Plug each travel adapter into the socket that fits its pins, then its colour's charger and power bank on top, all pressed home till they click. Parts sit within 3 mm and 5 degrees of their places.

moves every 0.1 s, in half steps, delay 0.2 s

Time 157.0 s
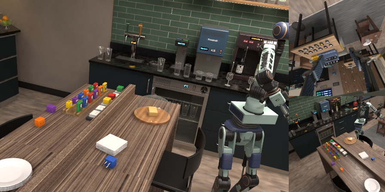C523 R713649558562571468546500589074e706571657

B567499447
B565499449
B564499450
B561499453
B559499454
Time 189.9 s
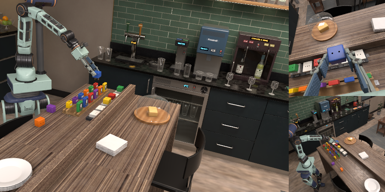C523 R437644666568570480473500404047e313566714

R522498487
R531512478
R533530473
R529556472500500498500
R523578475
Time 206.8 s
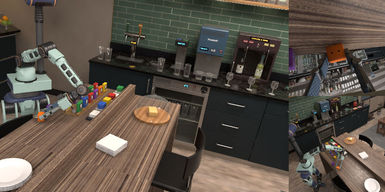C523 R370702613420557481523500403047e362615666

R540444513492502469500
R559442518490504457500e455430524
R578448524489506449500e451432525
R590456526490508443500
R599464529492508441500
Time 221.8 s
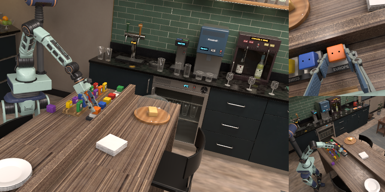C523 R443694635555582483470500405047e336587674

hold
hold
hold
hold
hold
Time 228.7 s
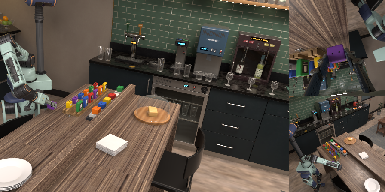C523 R373696640530559575406505534047e308606647

R579440562463482467500e493430568
R588454569461480465500
R590462571459478467500
R592472572460478471500
R597478576458478471500
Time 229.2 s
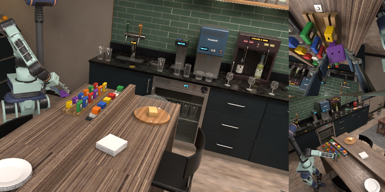C523 R394678657539572557410542509047e308583668

R597482576456476474500
R597484576454476476500
R597490576455474480500
R597494574455474482500
R597496574455474482500
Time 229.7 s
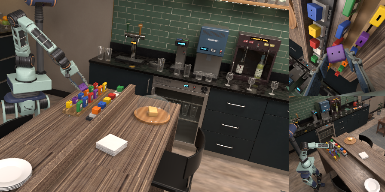C523 R418672675547580537423558472047e314576682

R597500576453474484500e558496541
R592504572454474488500e564500540
R590506569456474490500e569506545
R585510563457476492500e572512543
R583516560455476494500e576518540
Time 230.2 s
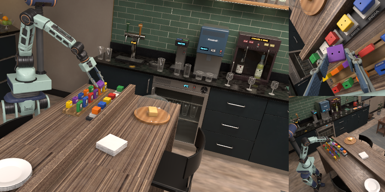C523 R446673698552585512446543428047e333574696

R578524558455476496500e579522550
R569532551457478498500e576526558
R556534539462480499500
R537530523472486500500
R519524509482492500500
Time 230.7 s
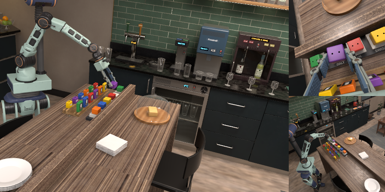C523 R466679714554584490467511406047e352580709

R506518501
R502510498
hold
hold
hold
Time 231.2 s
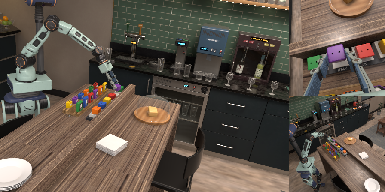C523 R470684716555582484472500404047e356582712

R498506500
R496512501
R494514501
R494514501
R498512500
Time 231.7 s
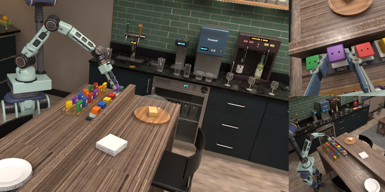C523 R469686716555582484472500404047e356582712

R500510500
R500510500
R500508500
R500508500
R500508500
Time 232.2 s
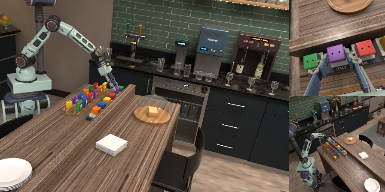C523 R468689716555582484472500404047e357583713

R500508500
R498508500
R498506500
hold
R500502498
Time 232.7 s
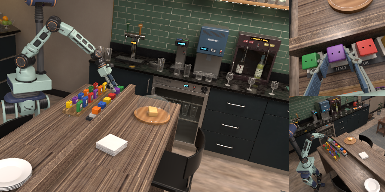C523 R468691717555582484472500404047e358583713

hold
hold
R500508498
R500514498
R500522498
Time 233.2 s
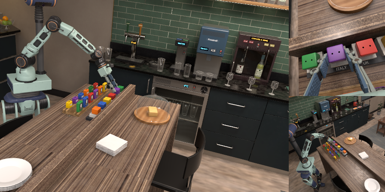C523 R468691717555582484472500404047e358584714

R500532498
R500538498499500504500
R502544498501500506500
R502550498
R502546498501500508500
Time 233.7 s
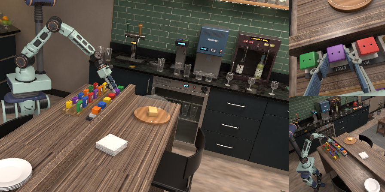C523 R468694717556581484472500404047e360585715

R502548498
hold
R502542498
R500534498
R500520498501500506500
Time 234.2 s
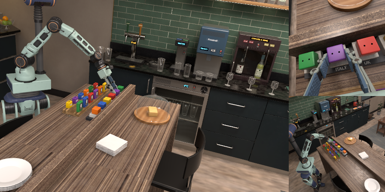C523 R468694717556582484472500404047e361585715

R500508498501500504500
R500498498
R500492498500500502500
hold
hold
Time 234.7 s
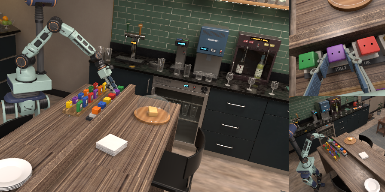C523 R468694717555582484472500404047e359584715

R500492498500500500514
hold
hold
hold
hold
hold
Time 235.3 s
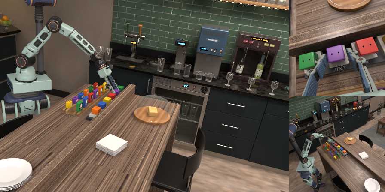C523 R468693716555582484472500404061e359584715

hold
hold
R498492502
R494480503
R488464502500500502500
R482452504500500502494
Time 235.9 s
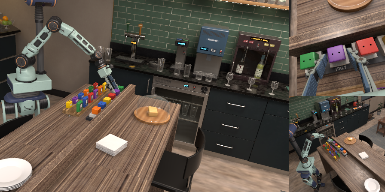C523 R468691717555582484472500404061e358583714

R467450508501500506500
R448456515501500508500
R430468520504500512500
R418482521504500514500
R413496526504500516500
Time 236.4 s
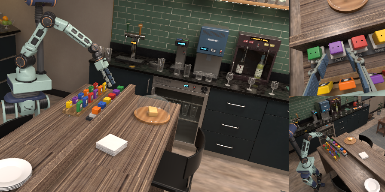C523 R456679720550585485472500404055e346576713

R411504530504502516500
R413514532504502516500
R417520529504500516500
R422524523504500516500
R431524511504500512500
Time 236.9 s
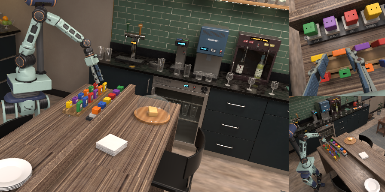C523 R433681727538592488471500404055e333570716

R446520505503500508500
R466512501
R484506500
hold
hold
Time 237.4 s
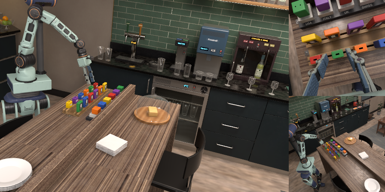C523 R420684729534594490471500404055e327568718

hold
R502512500
R504528499500500502500
R504544499
R502550500
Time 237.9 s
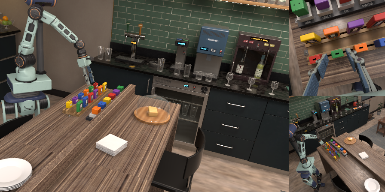C523 R420686729533594490471500404055e328568718

R500540500
R500524500
R500510500
hold
hold
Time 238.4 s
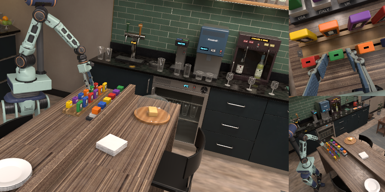C523 R421696729532594490471500404055e336571717

R500500500500500500460
R500500500500500500460
R500500500500500500460
R500500500500500500460
R500500500500500500490
R500500500500500500490
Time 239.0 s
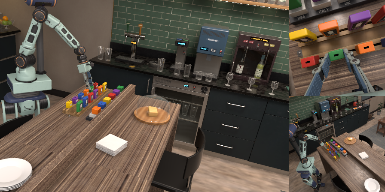C523 R421696729532594490471500404039e336571717

R500500500500500500490
hold
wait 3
R500492500
R500484500
R510470503
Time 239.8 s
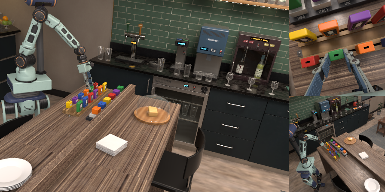C523 R421696729532594490471500404039e336571717

R523458503
R539444505
R549438505e505504489
R558436508
R568440509
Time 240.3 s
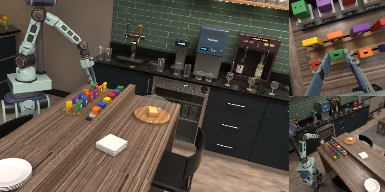C523 R428683730532594490471500404039e334570715

R579446514
R584456513
R590466512
R594476512
R597486513
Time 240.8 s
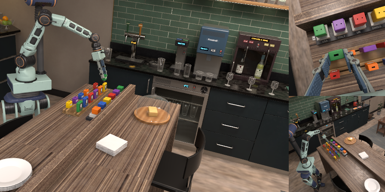C523 R450670733531594490471499404039e348577713

R595496513
R580512511
R566524509501500496500
R545526506
R525522503
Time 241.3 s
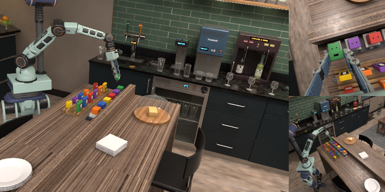C523 R473671736531594490471499404039e368592716

R510516501
R502510500
hold
hold
R500500500
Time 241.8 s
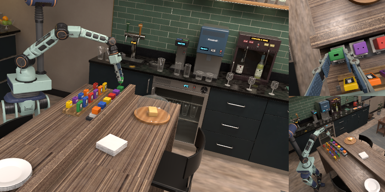C523 R476675737533594490471500404039e371595716

hold
R500502500
R500506500
R500514500
R500514500
R500510500
R500508500
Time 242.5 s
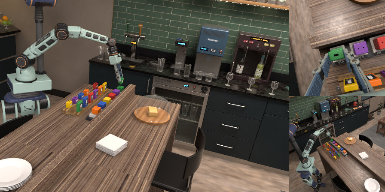C523 R476677737533594490471500404039e371595716

R500508500
R500508500
R500508500
R500508500
R500508500
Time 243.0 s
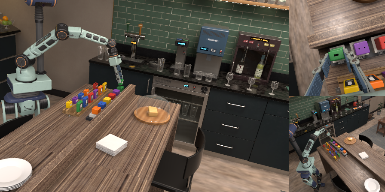C523 R476680737533594490471500404039e371596716

R500506500
hold
hold
R500506500
R500512500
R500518500
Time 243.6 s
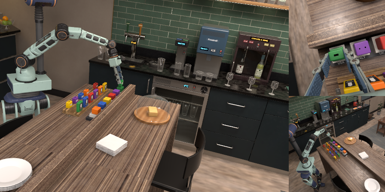C523 R476681737533594490471500404039e372596716

R500524500
R500526500
R502532500500502502500
R502540500501502504500
R502544500501500504500
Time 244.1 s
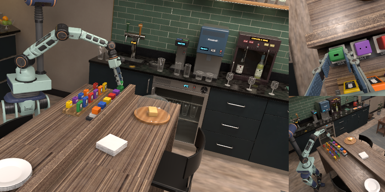C523 R476684737534594490471500404039e372596716

R502550498
R502556498503500506500
hold
hold
R502548498
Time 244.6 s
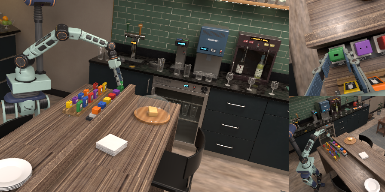C523 R476684737534594490471500404039e373597717

R502540498
R502526498501500504500
R500510498
R500502498
R500494498
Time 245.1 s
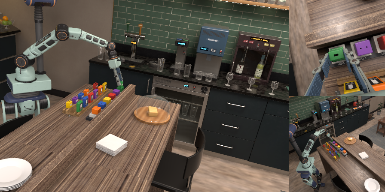C523 R476684737534594490471500404039e372597716

hold
R500494498500502500500
hold
hold
R500494498500500500514
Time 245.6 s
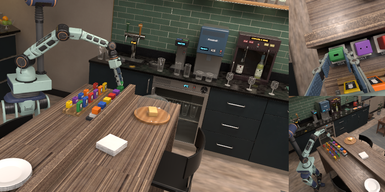C523 R476684737532594490471500404039e372596716

hold
hold
R498502502
hold
hold
hold
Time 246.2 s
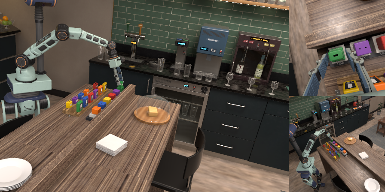C523 R476683737533594490471500404053e372596716

R498490500
R496478501
R494460499e491488493
R489448493500500500503e485484490
R475446481500500502500
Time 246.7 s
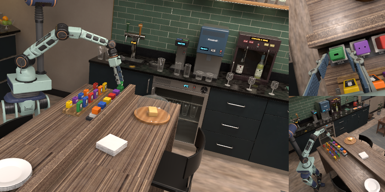C523 R476679737533594490471500404053e371595716

R457454467501500504500
R441470449501500506500
R429488435501500506500
R424500430503500506500
R422504428501500506500
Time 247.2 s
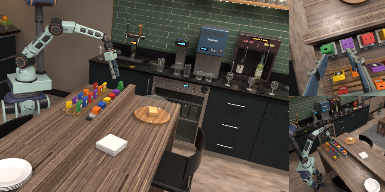C523 R463668726530595491471500404056e358584710

R422506430501500506500
R420508430501500508500
R420510428
R422512428501500506500
R422514430501500508500
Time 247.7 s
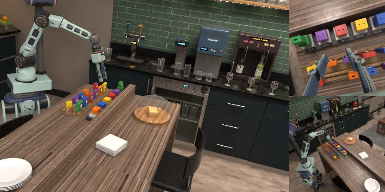C523 R444670708526596492471500404056e343576705

R424516428501500508500
R426518427501502506500e457486494
R427520425501502506500
R431526424501500508500
R438532426
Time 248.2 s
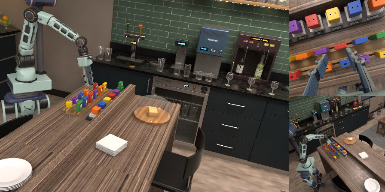C523 R423674688522597493471500404056e328570704

R441534437501500506500
R445534455501500506500
R459528477
R471520492
R486508498
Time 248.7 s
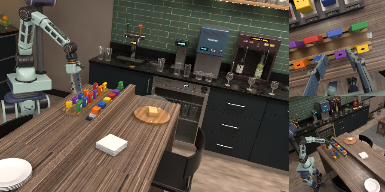C523 R406682672517598495471500404056e322569701

R496502499500502502500
hold
hold
R500512502500498500500
R502528502
